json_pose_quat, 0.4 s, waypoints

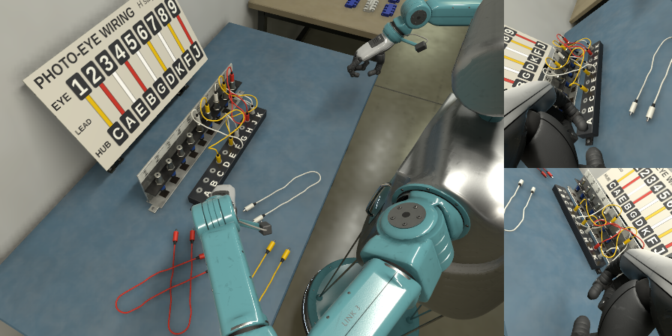R 388 -320 192, 0 0 -100, 70 72 0, 14, tips 17 26 106, 17 67 108, 6 44 74. L 388 320 193, 0 0 -100, -70 71 -1, 14, tips 17 -27 106, 17 -67 107, 6 -43 74. Base. Camera 100 588 909, 38 -46 -80, -78 -63 0
{"right": {"position": [0.388, -0.320, 0.192], "rotation": [0.002, -0.377, -0.926, 0.000], "gripper": 0.014, "thumb": [0.017, 0.026, 0.106], "index": [0.017, 0.067, 0.108], "middle": [0.006, 0.044, 0.074]}, "left": {"position": [0.388, 0.320, 0.193], "rotation": [0.002, -0.378, 0.926, -0.002], "gripper": 0.014, "thumb": [0.017, -0.027, 0.106], "index": [0.017, -0.067, 0.107], "middle": [0.006, -0.043, 0.074]}, "base": [0.000, 0.000, 0.000]}

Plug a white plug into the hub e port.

{"right": {"position": [0.387, -0.321, 0.192], "rotation": [0.001, -0.377, -0.926, -0.001], "middle": [0.006, 0.043, 0.073]}, "left": {"position": [0.388, 0.319, 0.193], "middle": [0.006, -0.044, 0.074]}, "base": [-0.001, 0.039, 0.178]}
